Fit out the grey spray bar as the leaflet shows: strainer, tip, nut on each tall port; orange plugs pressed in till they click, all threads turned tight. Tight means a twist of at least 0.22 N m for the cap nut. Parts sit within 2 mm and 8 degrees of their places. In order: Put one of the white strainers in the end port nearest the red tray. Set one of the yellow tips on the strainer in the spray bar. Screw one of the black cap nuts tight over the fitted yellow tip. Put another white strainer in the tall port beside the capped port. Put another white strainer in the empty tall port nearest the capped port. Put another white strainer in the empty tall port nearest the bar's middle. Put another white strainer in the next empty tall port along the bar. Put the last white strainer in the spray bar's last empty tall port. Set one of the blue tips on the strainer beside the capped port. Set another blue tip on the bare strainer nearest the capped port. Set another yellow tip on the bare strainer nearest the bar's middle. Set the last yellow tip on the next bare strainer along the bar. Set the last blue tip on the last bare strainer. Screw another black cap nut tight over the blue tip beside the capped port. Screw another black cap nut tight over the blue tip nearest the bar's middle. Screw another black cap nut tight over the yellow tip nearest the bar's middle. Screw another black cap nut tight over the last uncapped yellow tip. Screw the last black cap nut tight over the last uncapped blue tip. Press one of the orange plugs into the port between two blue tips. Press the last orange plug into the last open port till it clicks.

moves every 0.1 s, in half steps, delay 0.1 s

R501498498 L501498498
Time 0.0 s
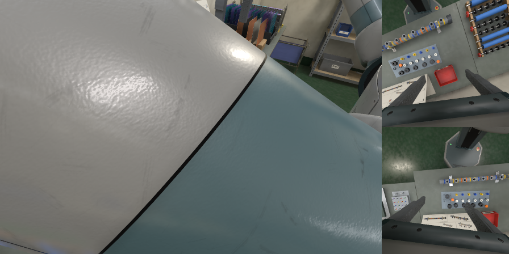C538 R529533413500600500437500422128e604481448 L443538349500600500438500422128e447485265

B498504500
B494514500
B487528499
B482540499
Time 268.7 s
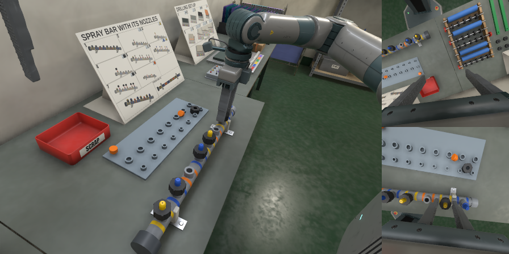C538 R532595389500600500537500593046e611534420 L432538306500600500437500422128e436485223

R501498498500354500500e498500499
R501498498500352500500
R501498498500352500500
R501498498500354500500
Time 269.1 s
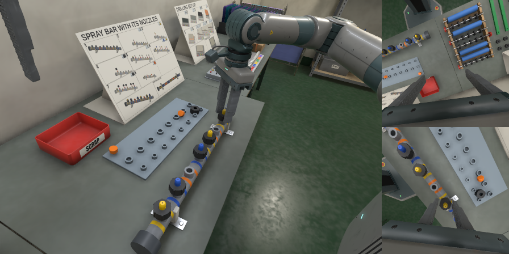C538 R532595389500600500456500590046e611534420 L432538306500600500437500422128e435485222

R501498498500354500500
R501498498500354500500e499502502
R501498498500354500500
R501498498500354500500
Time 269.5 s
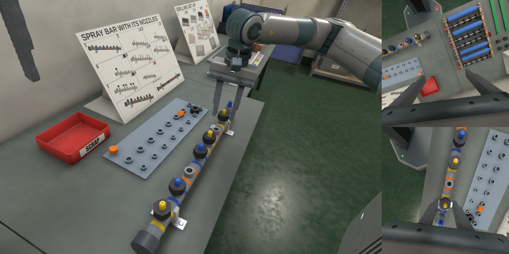C538 R532595389500600500404500527046e611535420 L432538306500600500437500422128e435485222

R501498498500354500500
R501498498500354500500e499502502
R501498498500352500500
R501498498500352500500
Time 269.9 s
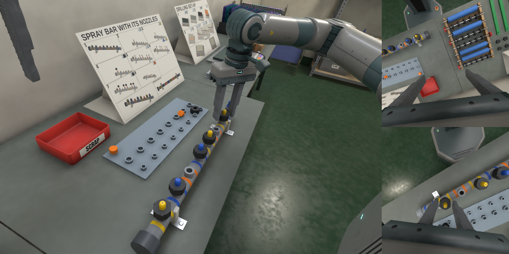C538 R532595389500600500415500447046e611536420 L432538306500600500437500422128e435485222

R501498498502356501500
R501498498502376501500e497500500
R501498498502402501500
R501500498500434500500
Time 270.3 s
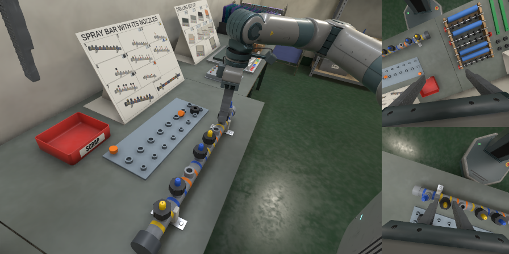C538 R532595389500600500480500402046e611536420 L432538306500600500437500422128e436485223

R501504498500460500500
hold
R501502498500492500500
hold
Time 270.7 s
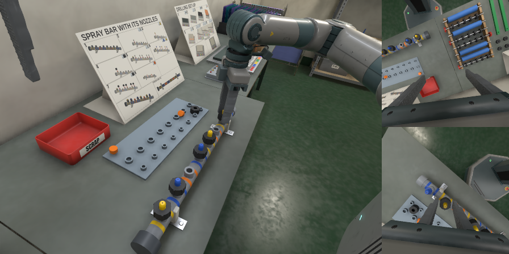C538 R532596389500600500510500401046e611536420 L432538306500600500437500422128e436485223

R501498498500500500460
R500498497500500500460
R501498498500500500460
R500498497500500500490
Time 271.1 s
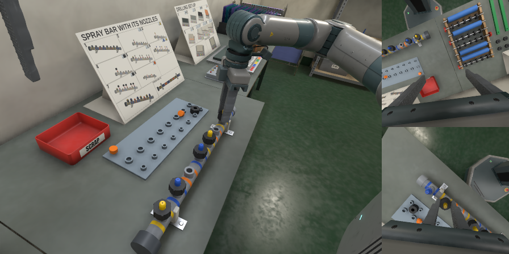C538 R532596389500600500511500401034e611536420 L432538307500600500437500422128e436485223

R500498497500500500490
R500498497500500500490
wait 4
R500498497500546500500
R500498497500592500500
R500498497500630500500e499494502
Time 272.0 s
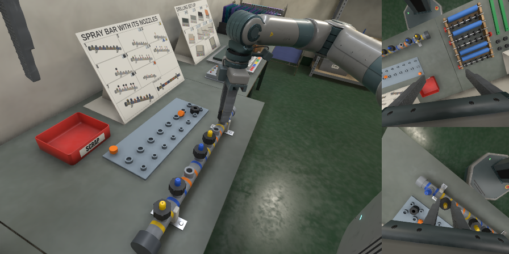C538 R532596389500600500500500400034e611536420 L432538307500600500437500422128e436485223

R500498497500642500500
R500498497500646500500
R500498497500646500500
R500498497500646500500
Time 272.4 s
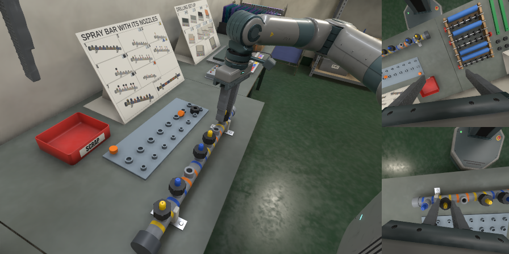C538 R532596389500600500429500430034e611536420 L432538307500600500437500422128e436485223

R500498497500646500500e496496502
R500496497500646500500
R500496497500646500500
R500496497499646502500
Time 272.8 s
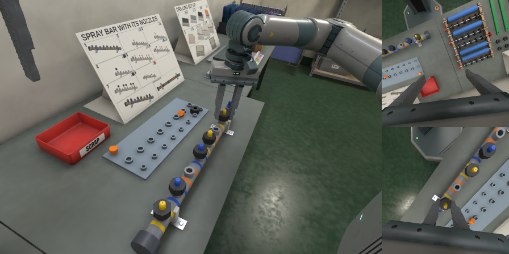C538 R532596389500600500400500506034e611535420 L432538307500600500437500422128e436485223

R500496497499646502500e496498502
R500496497499646502500
R500496497499646502500
R500496497499646502500e499496502
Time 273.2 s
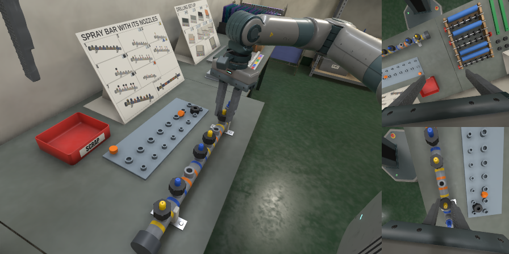C538 R532596389500600500437500578034e611535420 L432538307500600500437500422128e436485222

R500496497499644502500
R500496497499632502500
R500496497499614502500
R500496497499592502500
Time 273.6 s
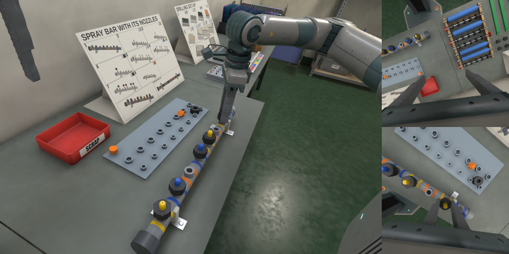C538 R532596389500600500511500599034e611535420 L432538306500600500437500422128e435485222

R500496497499572502500e500494500 Le501502506
R500496497499556502500
R500496497499544502500
hold
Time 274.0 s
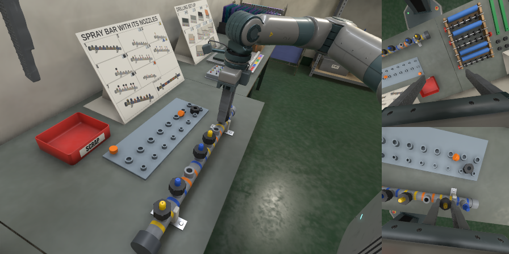C538 R532596389500600500546500589034e611534420 L432538307500600500437500422128e436485222

hold
R502496497500512500500
hold
hold
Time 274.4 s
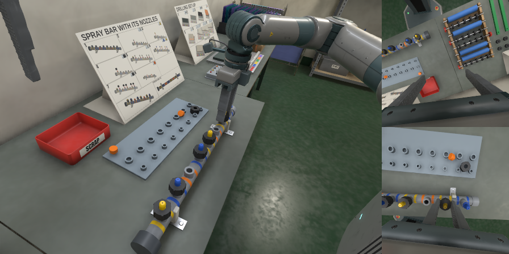C538 R532596389500600500553500585034e611534420 L432538307500600500437500422128e436485222

hold
R501496496500506500511
hold
hold
R501498498
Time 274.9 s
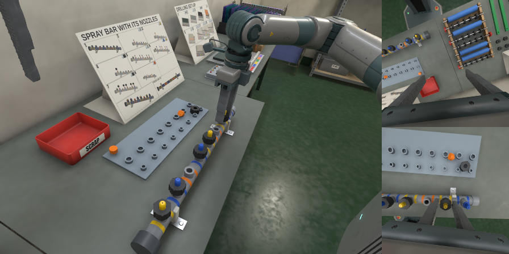C538 R532596389500600500554500584045e611534420 L432538306500600500437500422128e436485222

R503492500500498500500
R503482500500492500500
R501464498500484500500
R501448498500476500500
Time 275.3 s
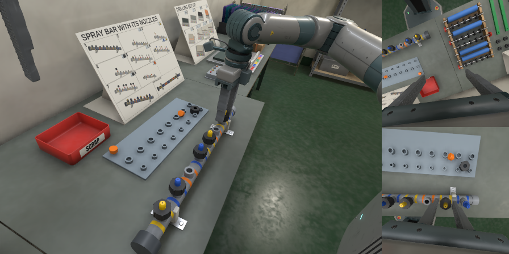C538 R532595389500600500554500584045e611534420 L432538306500600500437500422128e436485222

R493436510500468500500
R480432530500462500500
R463446552500458500503
R447474573500454500500
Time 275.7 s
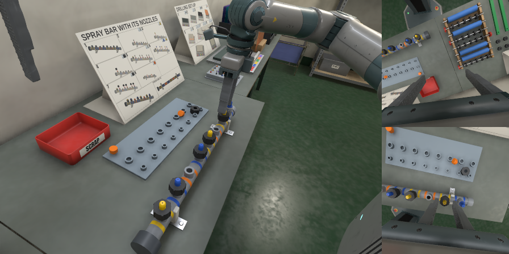C538 R531586390499600500540500592045e610530420 L432538306500600500437500422128e436485222

R437510585500452500500
R438540588501450498500e454518500
R441558584503452500500
R449566574502454501500
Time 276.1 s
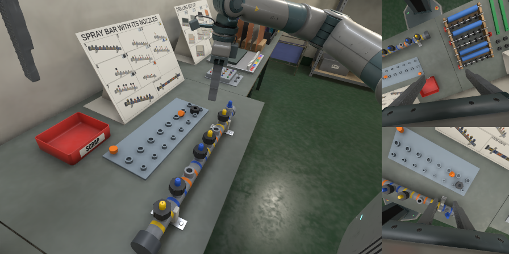C538 R522585403500600499514501599048e604531420 L432538306500600500437500422128e436485222

R457566563503458502500
R468562549503464502500
R476552535503470502500
R484542521502476501500
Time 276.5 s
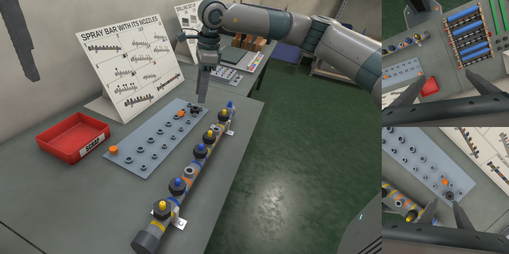C538 R514596415500600499489501599048e598535420 L432538306500600500437500422128e436485222

R493530510502482501500
hold
R500506500
hold
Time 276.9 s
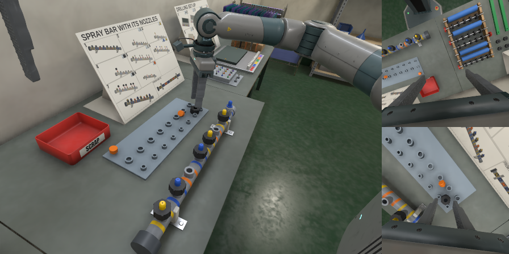C538 R512602417500600500478500597048e597538420 L432538306500600500437500422128e436485222

hold
R501506498500502500500
R501514498500504500500
R500522500
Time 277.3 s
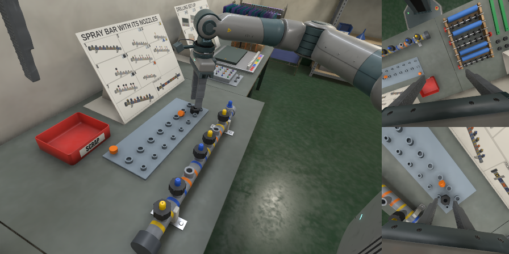C538 R512603418500600500478500597048e597538420 L432538306500600500437500422128e436485222

R498524499500506500500
R500522497
R501518498
R501516498
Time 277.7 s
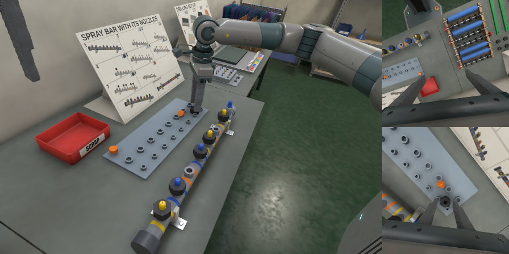C538 R512607418500600500480500598048e597540420 L432538306500600500437500422128e436485222

R501514498
R501512498
R501508498
R501504498
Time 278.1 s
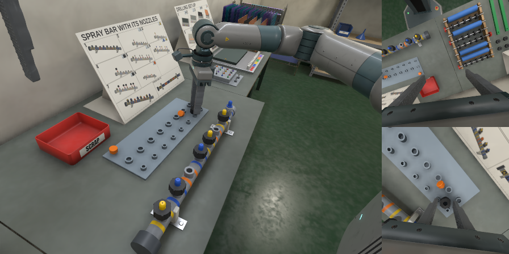C538 R512609418500600500480500598048e597541420 L432538306500600500437500422128e436485222

hold
hold
R501498498500500500460
R501498498500500500460
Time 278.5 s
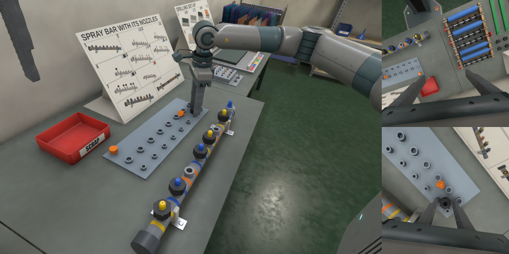C538 R512610418500600500480500598048e597542420 L432538306500600500437500422128e436485222

R501498498500500500460
R501498498500500500490
R500498497500500500490
R500498497500500500490
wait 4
R501486498500488500500
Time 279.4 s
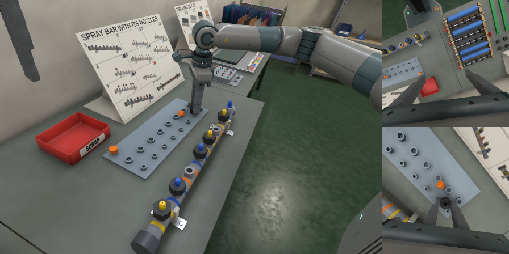C538 R512610418500600500480500598034e597542420 L432538306500600500437500422128e436485222

R501472498500476500500
R501452498500466500500
R505438496500460500500
R516422492500456500500
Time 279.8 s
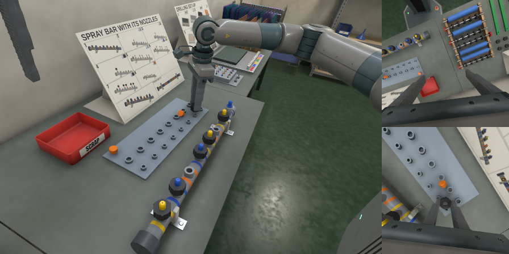C538 R512606418500600500468500595034e597540420 L432538306500600500437500422128e436485222

R528410483500454500500e519456502 Le499502504
R544402476500452500500
R557398468500452500500
R569400462500452500500
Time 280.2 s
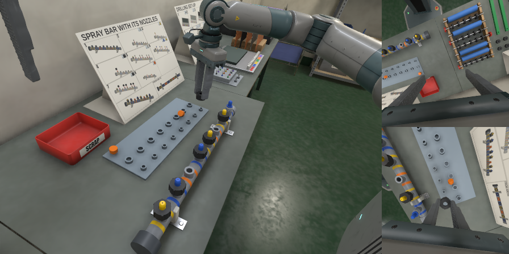C538 R516591415500600500444500583034e600534420 L432538306500600500437500422128e436485222

R574404459498452499500
R578420457500452497500
R578436457500452497500
R573464460500454497500
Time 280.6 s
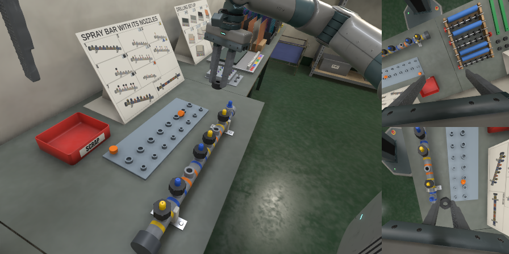C538 R528576409499600500423499564034e610528420 L432538306500600500437500422128e436485222

R564486463498456499500
R546508472498460499500
R531516483498458499500
R514514491498436499500e508504499
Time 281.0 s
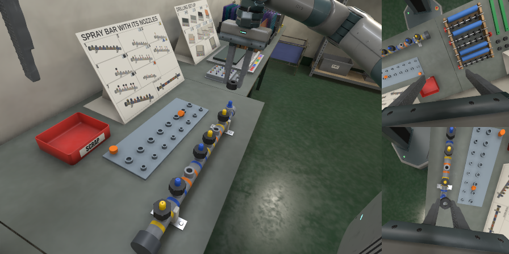C538 R538574403500600500410500543034e618527420 L432538306500600500437500422128e436485222

R506508495500408500500
R502502497500388500500
R501500498500380500500
R501498498500378500500
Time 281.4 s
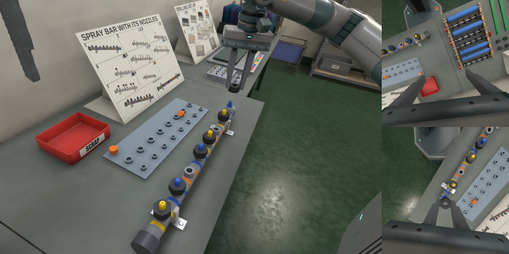C538 R539576403500600500400500494034e620528419 L432538306500600500437500422128e436485222

R500498497500376500500e496508502
R500498497502376501500
R501498498502376501500
R501498498502382501500
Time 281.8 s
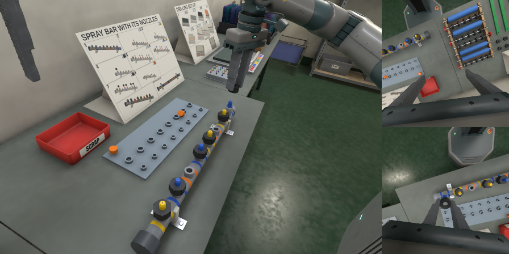C538 R539576403500600500428500430034e620530420 L432538307500600500437500422128e436485222

R501498498501392498500e492502501
R501498498501426498500
R500498497500460500500
hold
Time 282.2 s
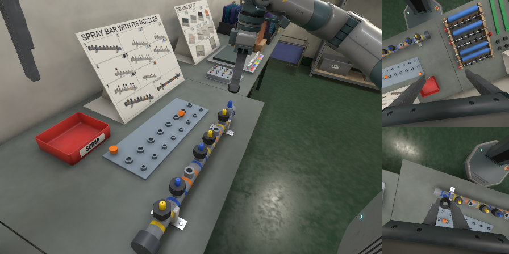C538 R539576403500600500476500403034e619530420 L432538307500600500437500422128e436484222

hold
hold
hold
R502512497
R504528498
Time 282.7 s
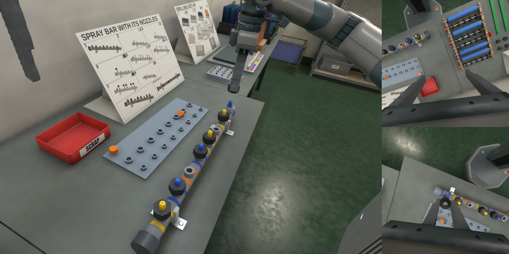C538 R539576403500600500479500402034e619530420 L432538306500600500437500422128e436484222

R504540498
R503546500500498500500
R501542498
R500536497
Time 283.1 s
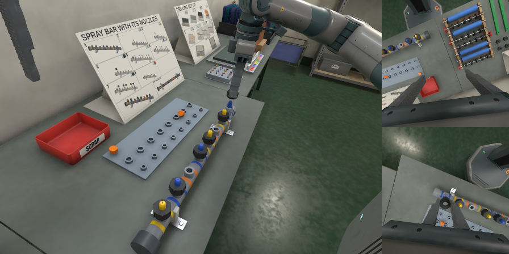C538 R539583403500600499479500402034e621533420 L432538306500600500437500422128e436484222

R500530497
R500526497
R502524497
R501522498
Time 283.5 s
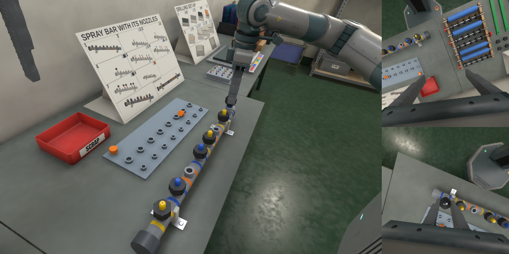C538 R539588403500600499480499402034e621535419 L432538306500600500437500422128e436484222

R501518498
R501516498
R501514498
R501510498
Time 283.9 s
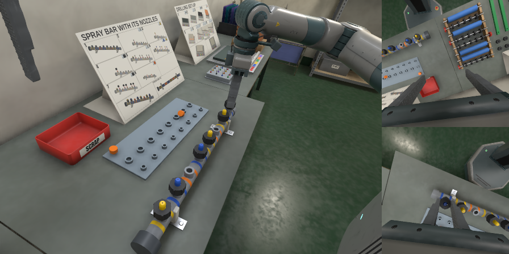C538 R539592403500600499480499402034e622537419 L432538306500600500437500422128e436484222

R501506498
hold
hold
R501502498500546500500
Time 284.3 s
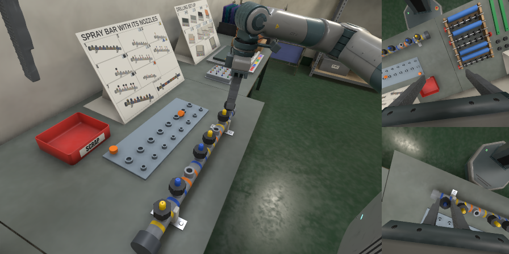C538 R539593403500600500480500402034e622537419 L432538306500600500437500422128e436484222

R501502498500592500500e497498500
R501502498500628500500
R501502498500642500500
R501502498500646500500
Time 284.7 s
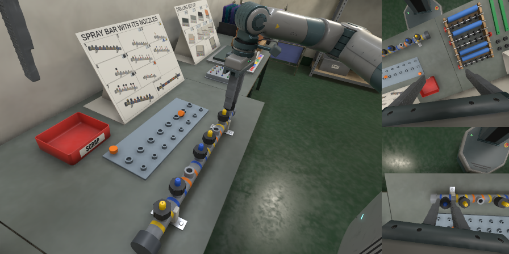C538 R539593403500600500436500423034e622537419 L432538306500600500437500422128e436484222

R501500498500648500500e499496502
R501500498500648500500
R501500498500648500500
R501500498500646500500
